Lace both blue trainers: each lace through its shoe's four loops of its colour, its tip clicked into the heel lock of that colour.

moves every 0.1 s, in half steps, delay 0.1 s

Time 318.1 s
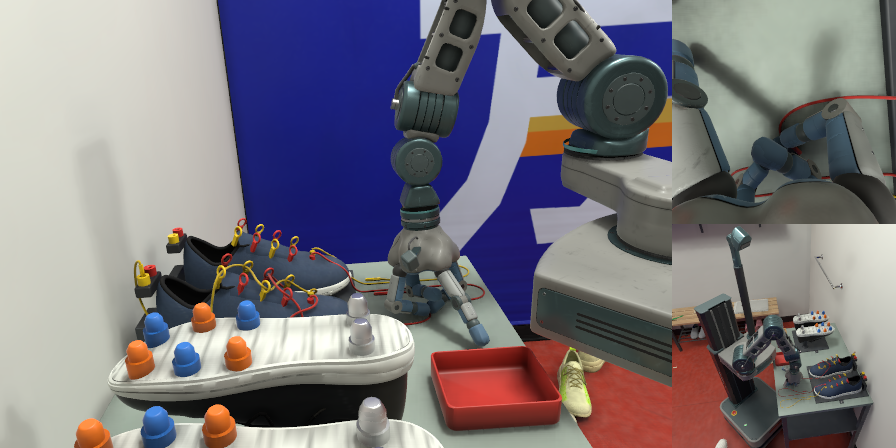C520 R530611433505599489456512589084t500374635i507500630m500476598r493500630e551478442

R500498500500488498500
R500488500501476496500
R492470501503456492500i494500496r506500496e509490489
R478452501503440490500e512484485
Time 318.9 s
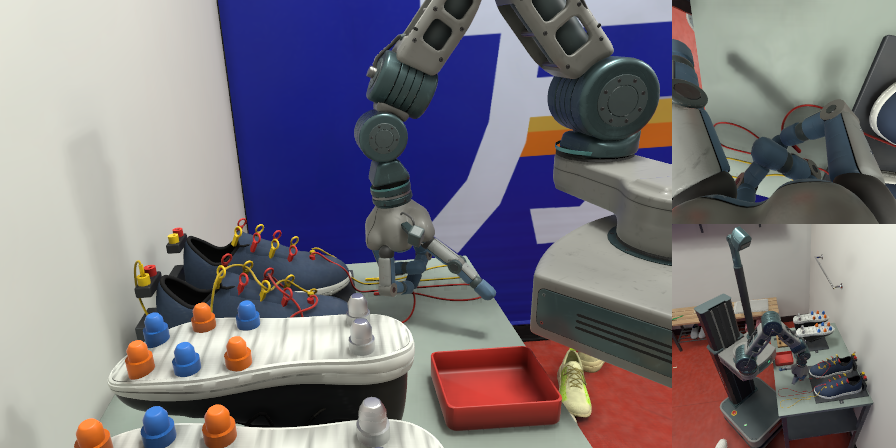C520 R521597434516599500415514551084t500374635i507500632m500476598r493500632e552475438

R396430507511422493500
R397434505513424496500
R397438505512424498500
R395442504514422498500
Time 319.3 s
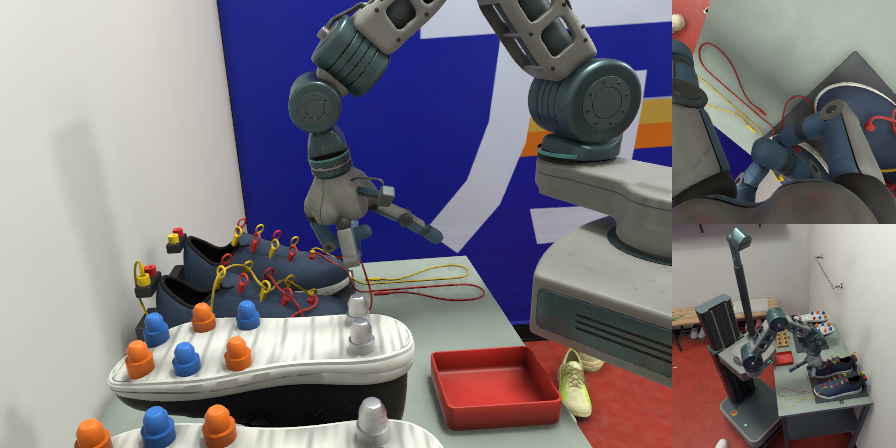C520 R500582436517597516401517498084t500374635i507500632m500476598r493500632e545475431

R394446506514422500500
R397452505514422502500
R403466501513422506500
R412484496513424508500
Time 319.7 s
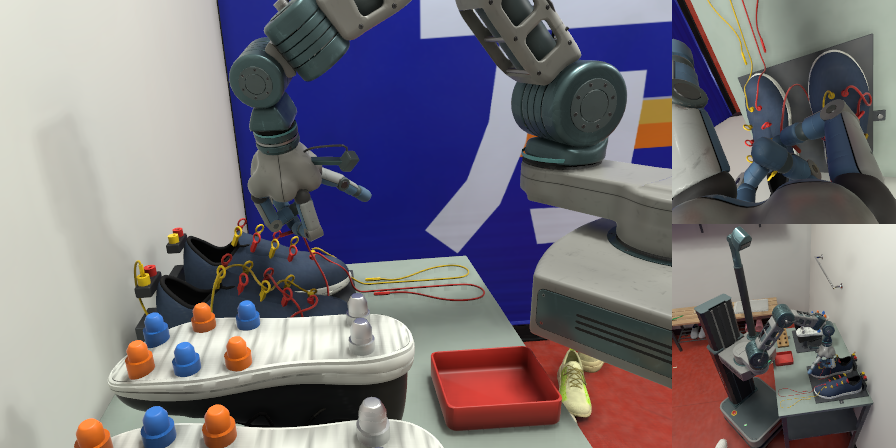C520 R477571437504595530418520447084t500374635i507500632m500476598r493500632e537476423

R433506487511432508500
R456524478509446507500
R486530470505466505500
R509528465503482504500
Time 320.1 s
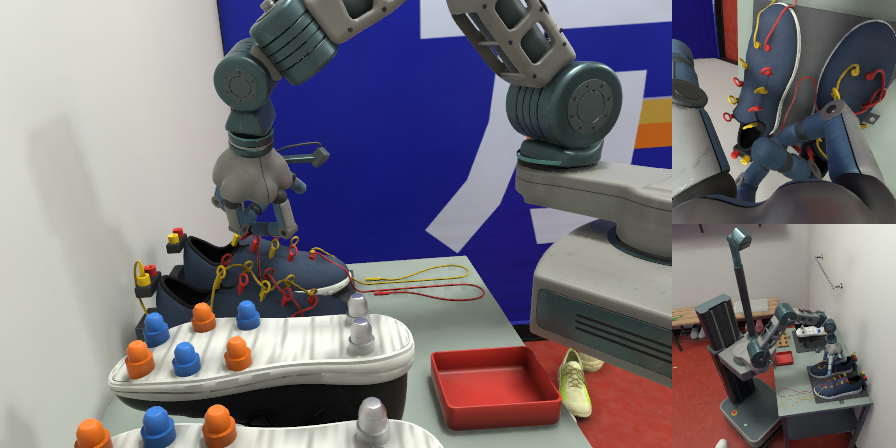C520 R462571434484593534452522415084t500374635i507500632m500476598r493500632e534477420

R521526464
R522522469500498502500
R517516476
R510510483
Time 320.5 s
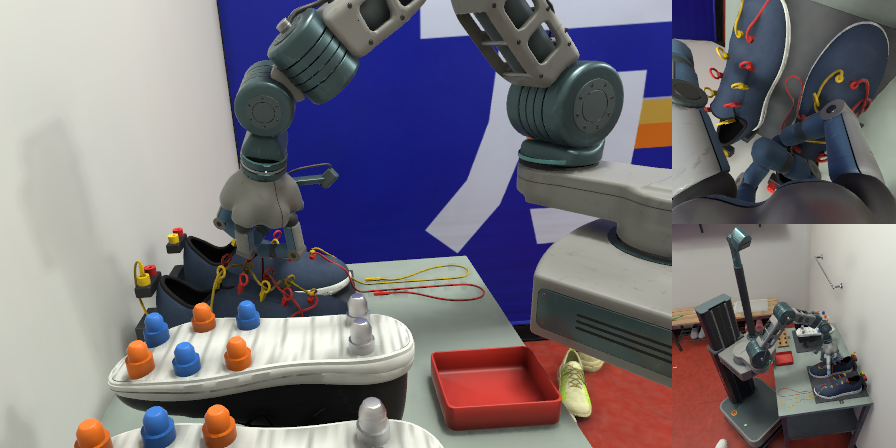C520 R466577427480592533458523412084t500374635i507500632m500476598r493500632e536477417

hold
R502502498
hold
hold
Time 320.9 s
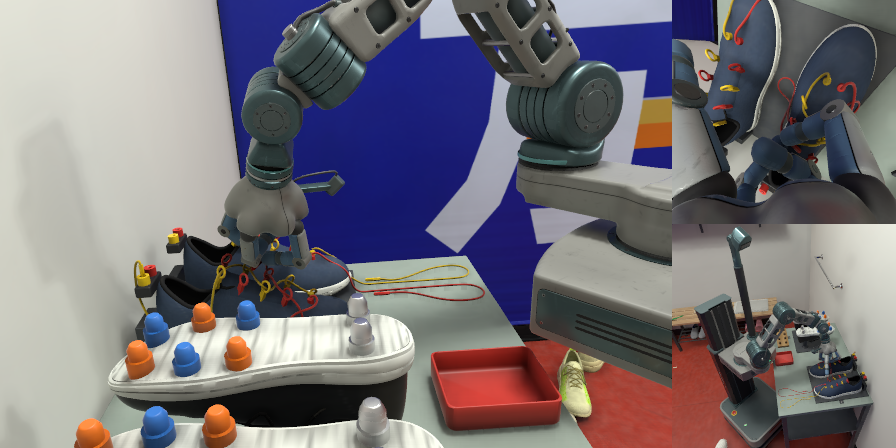C520 R467578425480592533458523412084t500374635i507500632m500476598r493500632e536477416

hold
hold
R500500500
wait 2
R499502494498502500500i496500497r504500497
R496502487496506499500
R492504481496508499500
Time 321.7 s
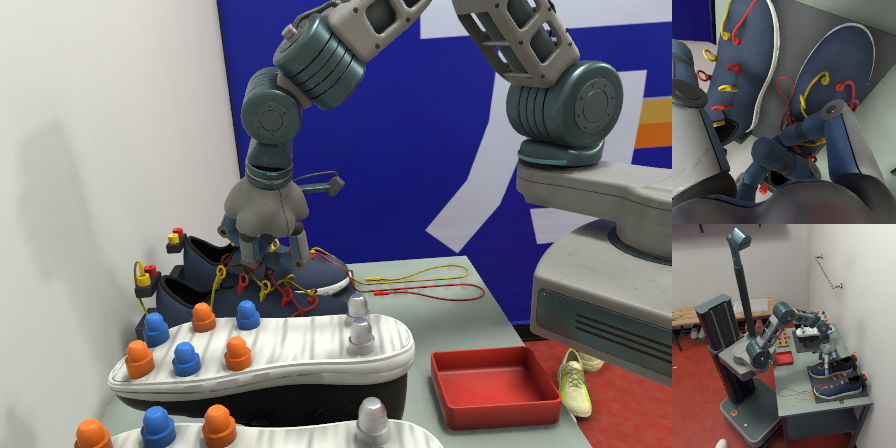C520 R467578424480592532457522412084t500374635i507500632m500476598r493500632e536477416

R491506479498506500500
R490504481498504500500
R492502485i498500498r502500498
R494500487494500503500
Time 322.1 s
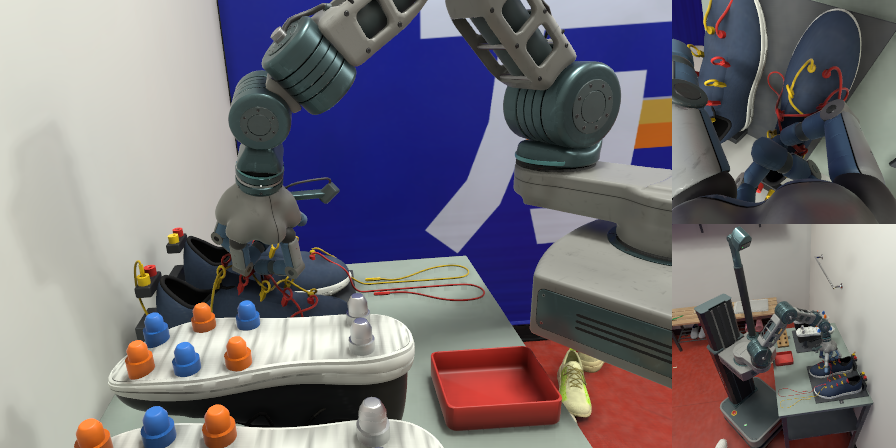C520 R465579420482593532454520414084t500374635i507500633m500476598r493500633e533479414

R494500487487498506500e517500520
R497500490474496511500
R497500490464496515500
R495500489466498516500
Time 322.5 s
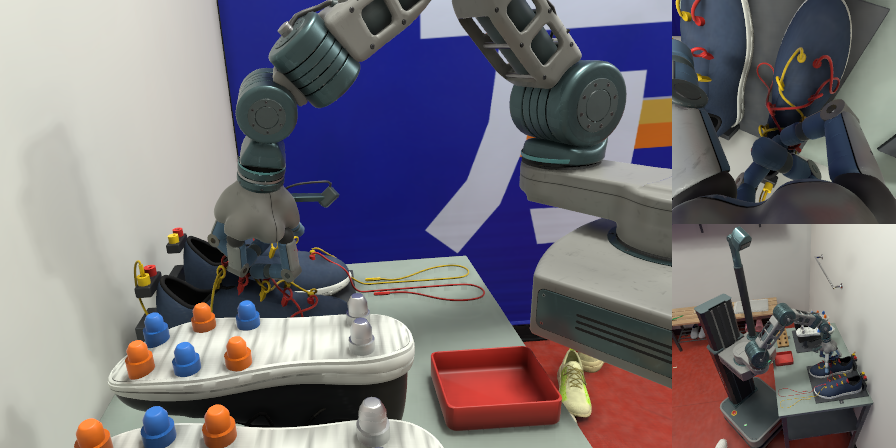C520 R464580417476595519454506411084t500374636i507500632m500476598r493500632e536479418

R495502489472498512500
R495506491479496509500
R496508497485496506500
R496508499492498503500r501500499
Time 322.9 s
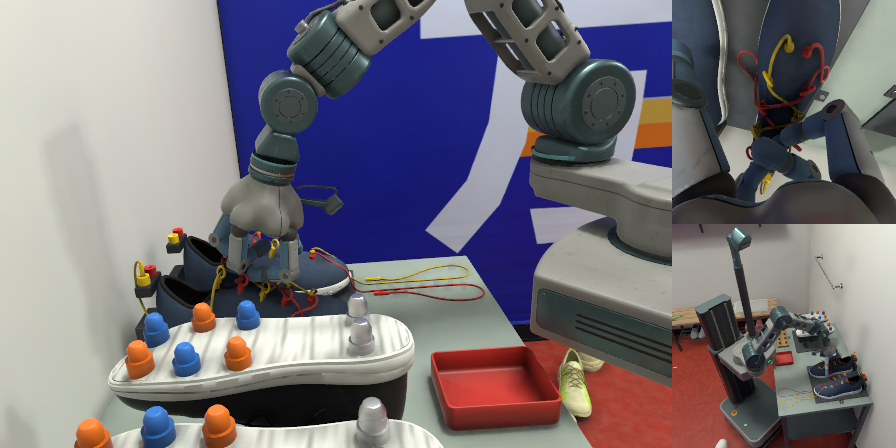C520 R463580415468595501456486411084t500374636i507500632m500476598r493500632e541477426

R496508499496498501500
hold
Ri499500499
hold
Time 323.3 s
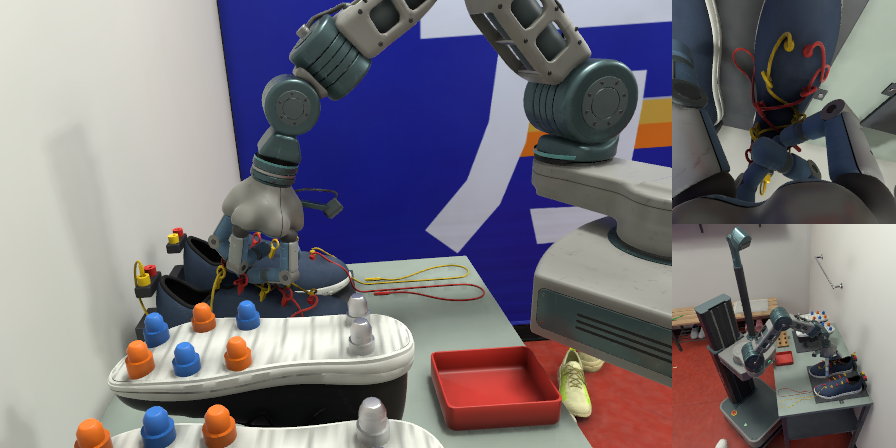C520 R462581415467594498457483411084t500374636i507500632m500476598r492500632e541477428

R500504500r501500500
Ri504500503r500500501
Ri502500500r500500501
Rr500500499
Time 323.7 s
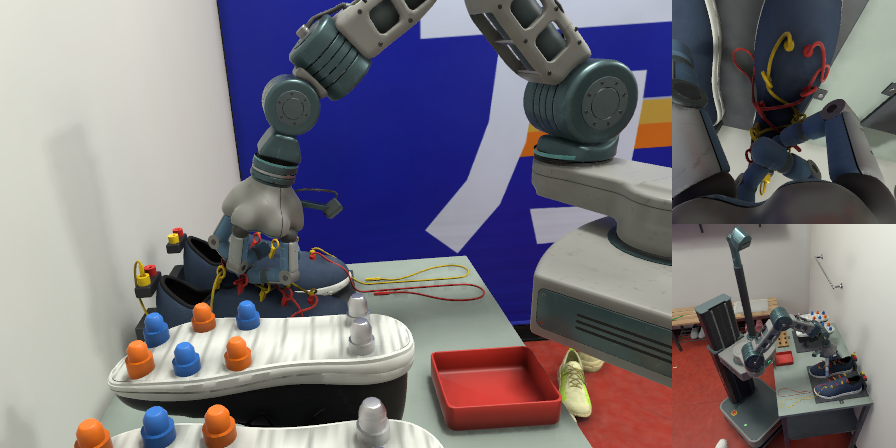C520 R462581415467594497457483411084t500374636i508500632m500476598r492500632e541477428

Ri504500503r499500500
Ri504500503
Rr500500501
Ri504500503
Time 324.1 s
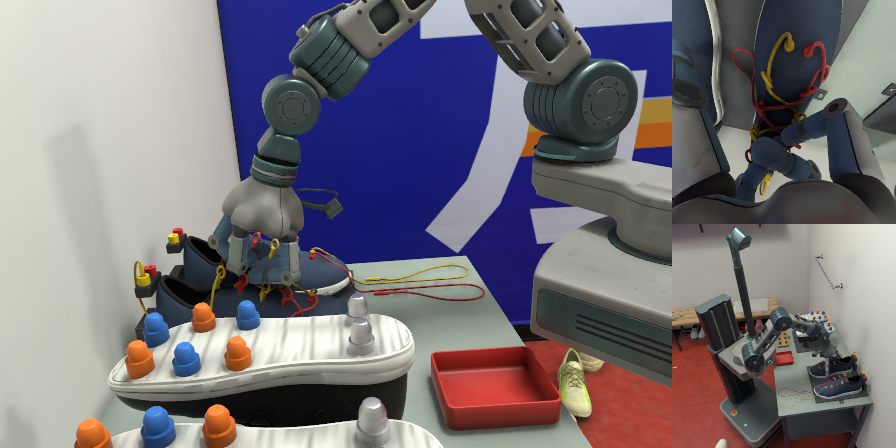C520 R462581415467594497457483411084t500374636i509500631m500476598r492500631e541477428

hold
Ri504500503
hold
hold
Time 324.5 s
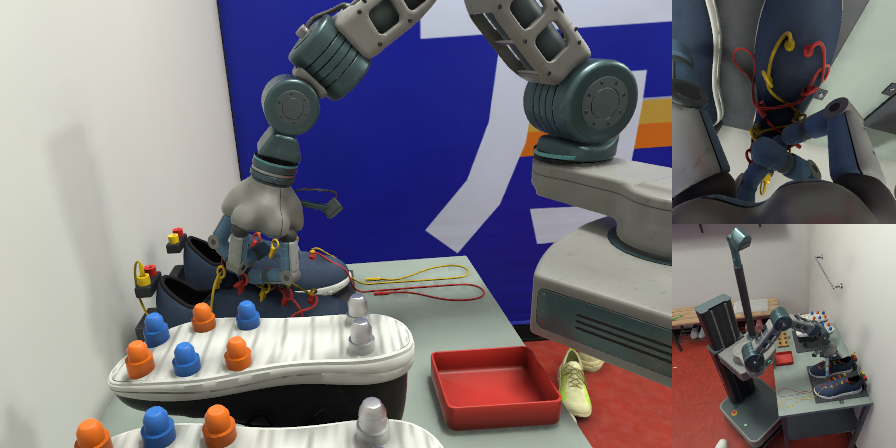C520 R462581415467594497457483411084t500374636i510500632m500476598r492500632e541477428

R500504500i510500507
R498502502
R499498504i511500507
R503492504502500502500i511500507
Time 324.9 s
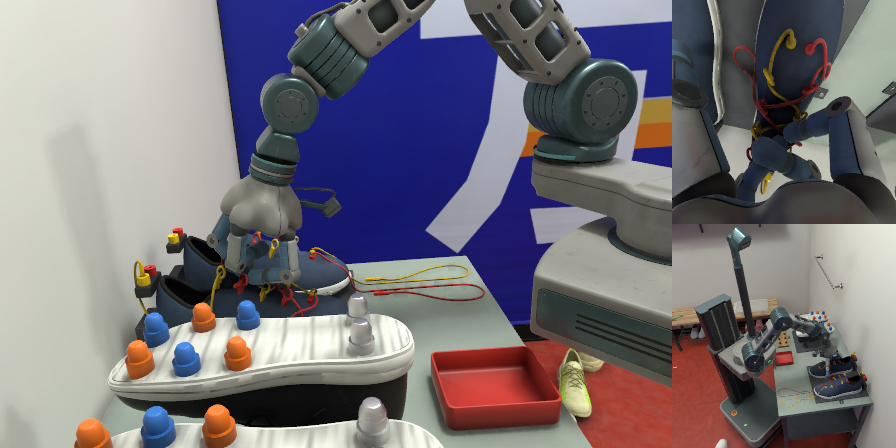C520 R461581415467594497457483411084t500374636i513500634m500476598r492500632e541477428

R512480502505502507500i511500507
R519470496512506514500i511500506
R524462483525512525500i512500506
R526462469535518539500i512500505
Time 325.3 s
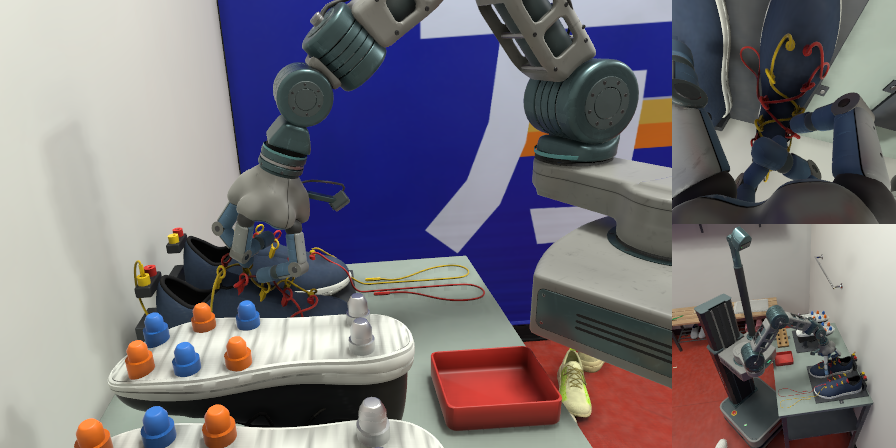C520 R464576415460592504456485412084t500374636i525500641m500476598r492500632e545475427

R523470461544518546500i512500505
R517480462546518548500i512500504
R508488467537514539500i509500504
R503494474525508527500i506500503
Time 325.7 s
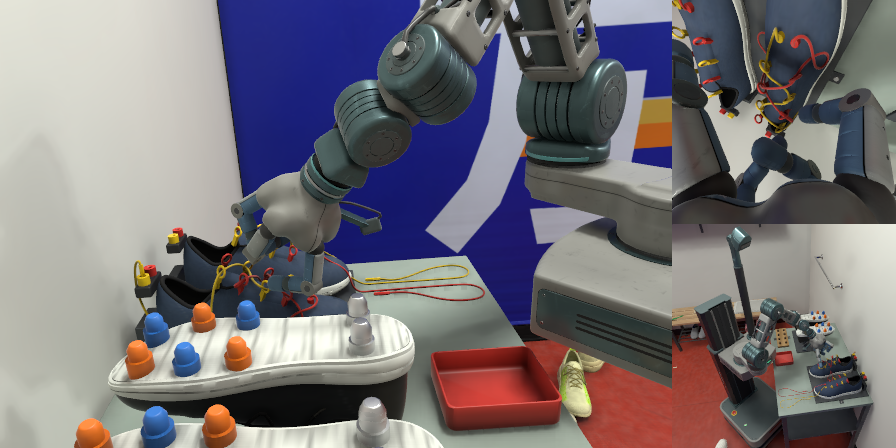C520 R468570408437570534449495414084t500374636i539500647m500476598r492500632e551474410

R502500488514504514500i504500503
R501502496i503500503
Ri503500503
Ri504500503
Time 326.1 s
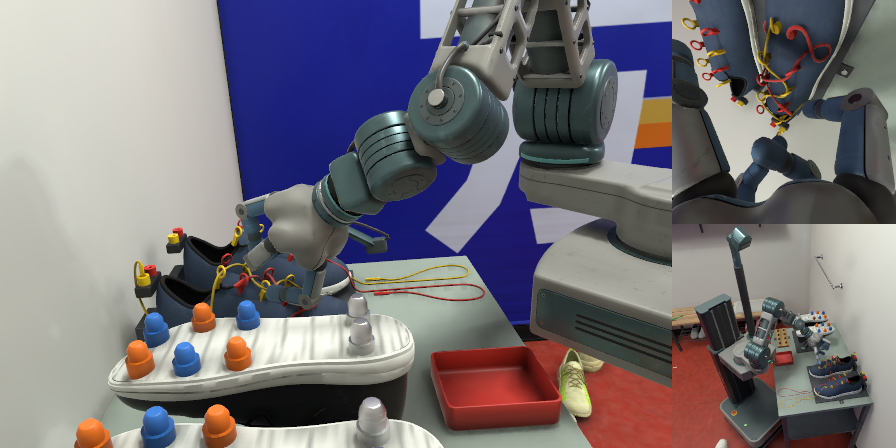C520 R468569406432560541447497415084t500374636i544500650m500476598r492500632e549478400

Ri504500503
Rt500533523i478500478m500520517r487500493
Rt500576533i473500472m500540526
Rt500610521r490500494
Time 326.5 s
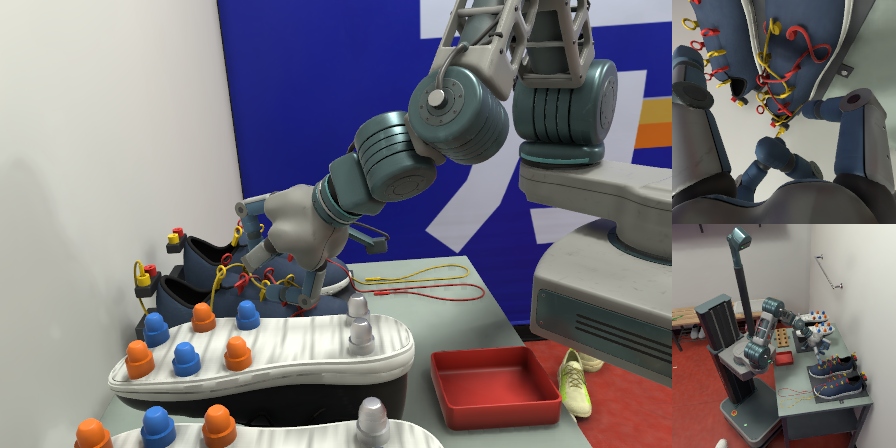C520 R468569406432560541447497415075t500391650i535500644m500485607r487500629e549478399

Rt500588502r495500497
Rt500548493m500510502
Rt500517494m500506500r499500499
Rt500511495i500500499m500506501
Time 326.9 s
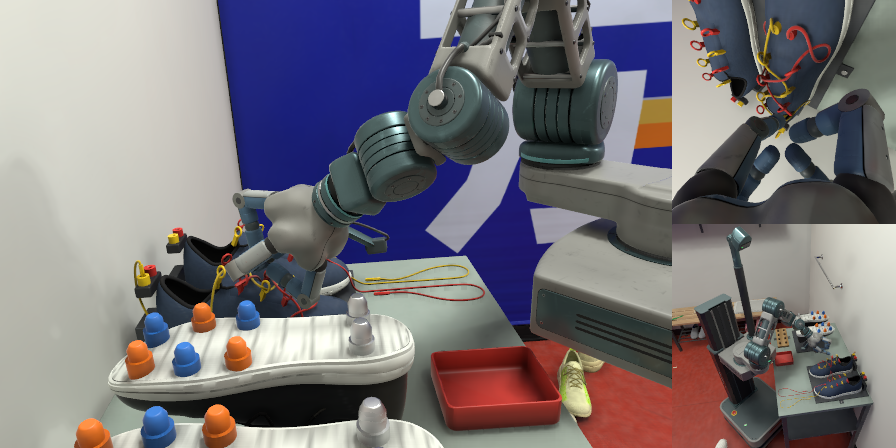C520 R468569406432560541447497415005t500491662i521500625m500516623r479500625e549478399

hold
Rt500505498
Rt500496500m500495502
Rt500492501m500495502
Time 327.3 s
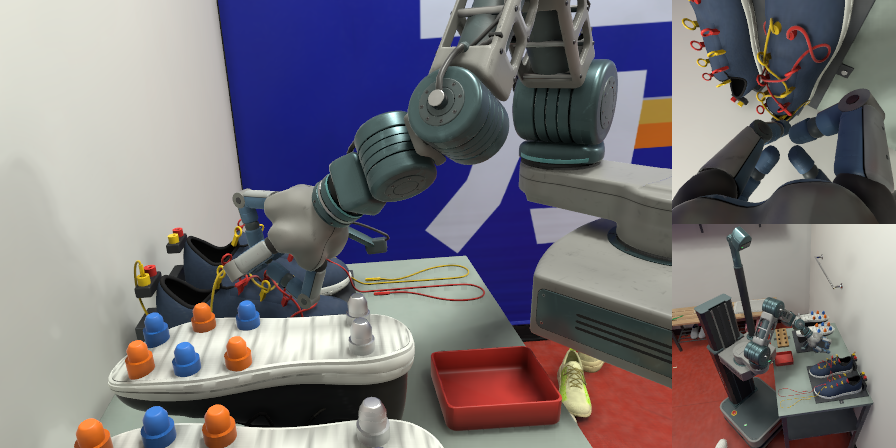C520 R468569406432560541447497415002t500500658i521500624m500520625r479500624e549478399

Rt500492501m500495502
Rt500481507m500495502
Rt500473509m500495501
Rt500473507m500495501
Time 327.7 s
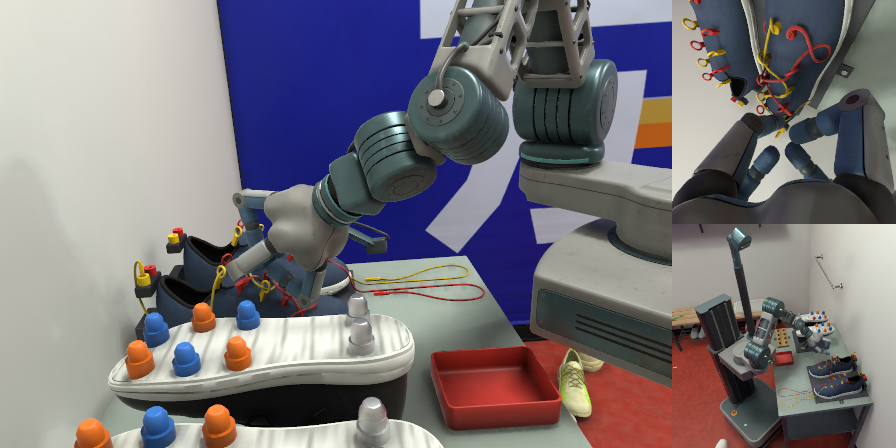C520 R468569406432560541447497415011t500484662i521500624m500514627r479500624e549478399

Rt500472504m500494500
Rt500472502m500494499
Rt500472500m500493498
Rt500474497m500493496
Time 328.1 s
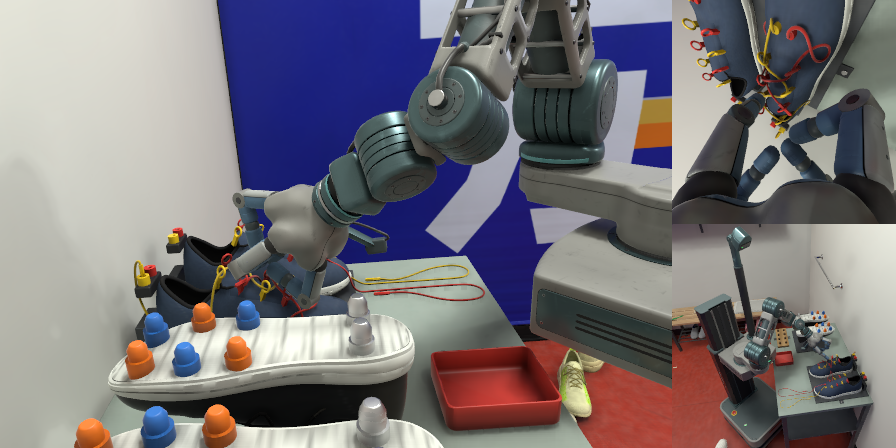C520 R468569406432560541447497415042t500447669i521500624m500507627r479500624e549478399

Rt500480496m500493496
Rt500482495m500493495
Rt500482494m500493495
Rt500489495m500494500
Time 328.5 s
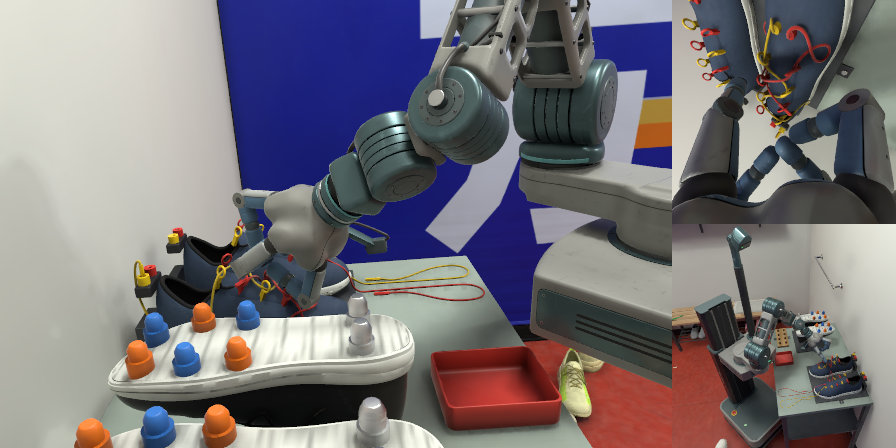C520 R468569406432560541447497415060t500420664i521500624m500499622r479500624e549478399

Rt500486494m500494500
Rt500481491m500494494
Rt500478488m500493491
Rt500484490m500494490
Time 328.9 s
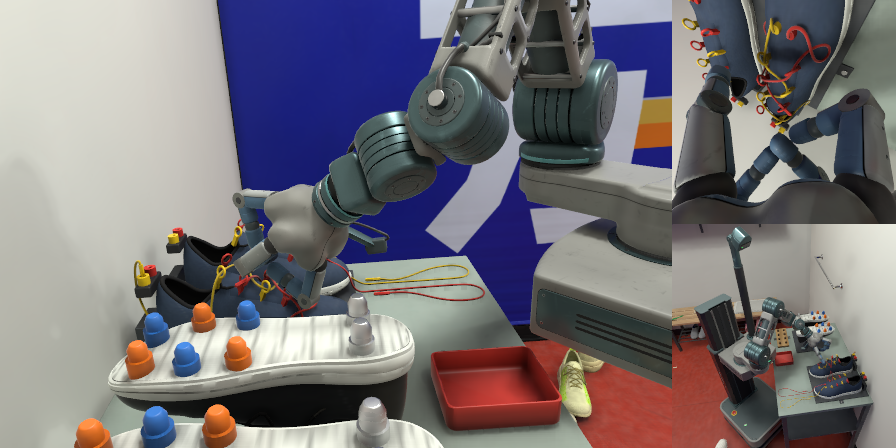C520 R468569406432560541447497415074t500399655i521500624m500492619r479500624e549478399

Rt500488491m500494492
Rt500486489m500495493
Rt500487489m500495494
Rt500491492m500495494
